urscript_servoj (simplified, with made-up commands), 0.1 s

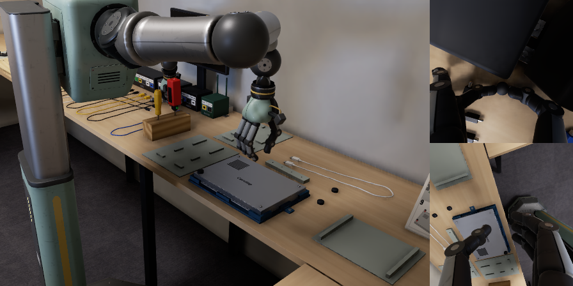R joints 139 78 -138 134 -84 6 -37, 356 -377 1032, 0 -1 -100, -100 0 0, 36, tips 0 -28 145, 23 26 146, 0 26 147, -23 26 147. L joints 73 45 -123 33 -44 16 -143, 584 647 785, 13 20 -97, 54 -84 -10, 16, tips 0 19 129, 23 -95 135, 0 -15 130, -23 -98 133. Torso joints 801. Base. Camera -277 -1212 1532, 47 78 -42, 86 -50 2
right: servoj([2.4189, 1.3603, -2.4062, 2.3429, -1.4663, 0.1093, -0.6481])
right: rq_move(183)
right: set_thumb([0.000, -0.028, 0.145])
right: set_index([0.023, 0.026, 0.146])
right: set_middle([0.000, 0.026, 0.147])
right: set_ring([-0.023, 0.026, 0.147])
left: servoj([1.2728, 0.7845, -2.1457, 0.5773, -0.7638, 0.2823, -2.5007])
left: rq_move(222)
left: set_thumb([0.000, 0.019, 0.129])
left: set_index([0.023, -0.095, 0.135])
left: set_middle([0.000, -0.015, 0.130])
left: set_ring([-0.023, -0.098, 0.133])
set_torso([0.801])
set_base([0.000, 0.000, 0.0000])

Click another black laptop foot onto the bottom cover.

right: rq_move(184)
right: set_middle([0.000, 0.025, 0.147])
left: servoj([1.2780, 0.7907, -2.1442, 0.5890, -0.7664, 0.2762, -2.5008])
left: rq_move(229)
left: set_thumb([0.000, 0.018, 0.129])
left: set_index([0.023, -0.099, 0.132])
left: set_middle([0.000, -0.013, 0.130])
left: set_ring([-0.023, -0.099, 0.132])
set_base([0.000, 0.000, 0.0003])
